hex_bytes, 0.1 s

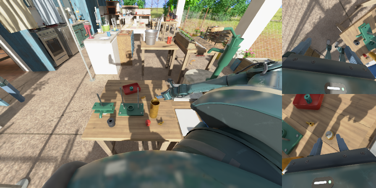R 151 515 530, -50 70 51, 71 0 70, 46. L -485 244 201, 0 100 0, 82 0 58, 110. Base. Head -35 43. Camera 574, 0 69 73, 100 0 0

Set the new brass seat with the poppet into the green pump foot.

8017FC896800800800949800800800800800800000800800800800800
